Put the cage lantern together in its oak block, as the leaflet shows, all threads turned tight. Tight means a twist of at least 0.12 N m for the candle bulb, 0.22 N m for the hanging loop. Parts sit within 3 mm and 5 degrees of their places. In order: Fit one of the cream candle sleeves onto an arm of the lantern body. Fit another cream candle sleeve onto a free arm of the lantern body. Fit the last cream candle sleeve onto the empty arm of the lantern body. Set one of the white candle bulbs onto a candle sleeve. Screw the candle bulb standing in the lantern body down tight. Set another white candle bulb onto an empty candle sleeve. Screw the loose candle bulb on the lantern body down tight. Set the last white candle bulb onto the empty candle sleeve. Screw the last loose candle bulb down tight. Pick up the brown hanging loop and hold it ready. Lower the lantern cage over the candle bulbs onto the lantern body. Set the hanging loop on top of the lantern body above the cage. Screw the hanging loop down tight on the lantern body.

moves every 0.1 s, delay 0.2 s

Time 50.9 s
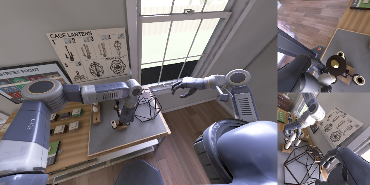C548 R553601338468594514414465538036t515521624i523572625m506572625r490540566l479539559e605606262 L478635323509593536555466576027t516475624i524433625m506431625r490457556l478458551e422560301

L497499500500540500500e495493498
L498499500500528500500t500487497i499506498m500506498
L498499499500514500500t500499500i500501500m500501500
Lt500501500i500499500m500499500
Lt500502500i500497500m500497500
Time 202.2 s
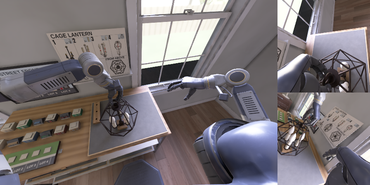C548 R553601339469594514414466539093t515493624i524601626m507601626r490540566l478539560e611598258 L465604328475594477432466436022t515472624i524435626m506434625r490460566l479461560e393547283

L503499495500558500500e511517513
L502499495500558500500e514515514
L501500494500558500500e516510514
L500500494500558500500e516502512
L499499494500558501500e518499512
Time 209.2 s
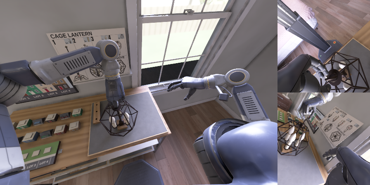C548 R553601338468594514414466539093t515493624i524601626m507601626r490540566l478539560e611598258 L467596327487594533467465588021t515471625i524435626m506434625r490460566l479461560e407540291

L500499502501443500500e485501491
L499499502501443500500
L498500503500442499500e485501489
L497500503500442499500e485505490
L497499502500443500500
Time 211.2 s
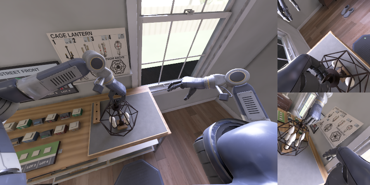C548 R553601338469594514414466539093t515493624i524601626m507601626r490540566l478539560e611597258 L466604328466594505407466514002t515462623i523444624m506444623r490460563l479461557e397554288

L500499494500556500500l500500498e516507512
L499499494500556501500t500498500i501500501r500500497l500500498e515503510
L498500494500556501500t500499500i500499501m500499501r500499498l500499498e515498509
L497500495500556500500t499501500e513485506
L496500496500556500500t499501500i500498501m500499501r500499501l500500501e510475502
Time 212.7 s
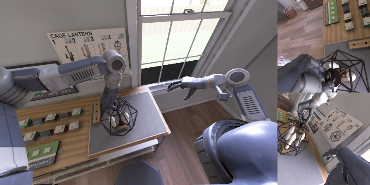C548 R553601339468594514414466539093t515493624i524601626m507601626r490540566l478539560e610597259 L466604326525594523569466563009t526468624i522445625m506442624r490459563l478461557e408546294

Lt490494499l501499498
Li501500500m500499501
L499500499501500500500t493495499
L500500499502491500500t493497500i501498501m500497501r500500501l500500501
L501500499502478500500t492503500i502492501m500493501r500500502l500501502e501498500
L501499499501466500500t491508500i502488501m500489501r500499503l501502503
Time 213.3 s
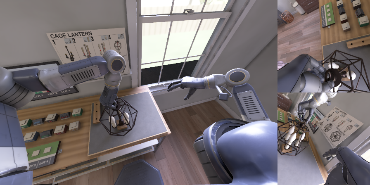C548 R553601339468594514414466539093t515493624i524601626m507601626r490540566l478539560e610597259 L466604326524594524567466566009t526467625i522444625m506442625r490459561l479460555e408546294

L502498499501459499500t491509499i501487500m500491500r500499503l500502503e501501501
L503495499501460499500i501488501r500500502l500500502
L502490499500464499500t498503500i500495500e498496498
L502483499500473499500i500499500m500499500r500501501l500499501e499491497
L500476498500482500500r500501501e500488496
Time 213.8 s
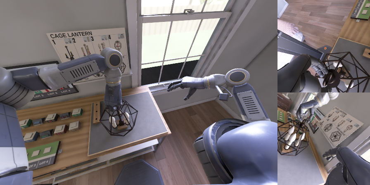C548 R553601338468594514414466539093t515493624i524601626m507601626r490540566l478539560e611598258 L467601327501594535504465594031t515476624i524429625m506431625r490459565l479461559e408545293

L498476497500490500500i500501500e500489496
L494479496500496500500t500502500i500498500m500497500
L481484491498494499500t500510500i500490500m500489500r500500501
L465489484496487499500t500514500i500486500m500485500e472496480
L453494480493475497500e461499470
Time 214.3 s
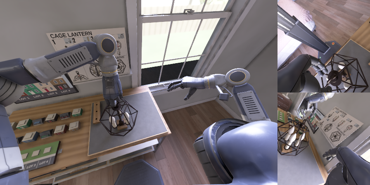C548 R553601338468594514414465539093t515493624i524601626m507601626r490540566l478539560e610597258 L463591325496594534489466593036t515479625i524427625m506427625r490460566l478461559e404540290

L447498477490463495500i500494500e456504462
L446501477489458494500e454517457
L447503478489457492500e455529453
L447504478491456490500e459530445
L446505477493456489500e465524434
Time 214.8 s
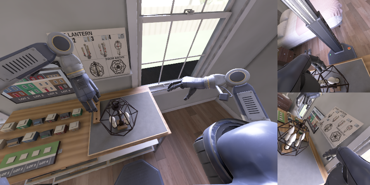C548 R553601339468594514414466539093t515493624i524601626m507601626r490540566l478539560e611598259 L433590312492599509424488564059t515490625i524416625m506415625r490460566l478461559e381546268

L445506476495457488500e473521427
L445507476496457487500e482525425
L446511475498460487500
L447515476500464489500
L458517481501476493500e504521454
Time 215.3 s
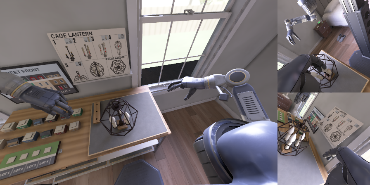C548 R553601339468594514414466539093t515493624i524601626m507601626r490540566l478539560e611598259 L407594301511599501401511498059t515490625i524416625m506415625r490460566l478461559e368560230

L474518488501489497500e504512476
L488513494500497500500
hold
L500500499500500501500
L501499499
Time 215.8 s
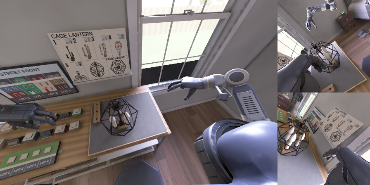C548 R553602339469594514414466539093t515493624i524601626m507601626r490540566l478539560e611598259 L394602296517598506405518475059t515490625i524416625m506415625r490460566l478461559e369568216

hold
hold
hold
hold
hold
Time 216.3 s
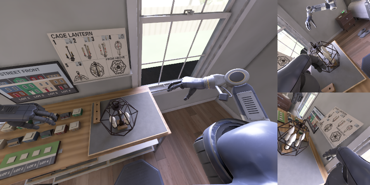C548 R553601339469594514414466539093t515493624i524601626m507601626r490540566l478539560e611598259 L394602296517598506405518475059t515490625i524416625m506415625r490460566l478461559e369568216

hold
hold
hold
hold
hold
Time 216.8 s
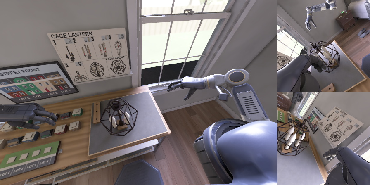C548 R553601339469594514414466539093t515493624i524601626m507601626r490540566l478539560e611598259 L394602296517598506405518475059t515490625i524416625m506415625r490460566l478461559e369568216

done
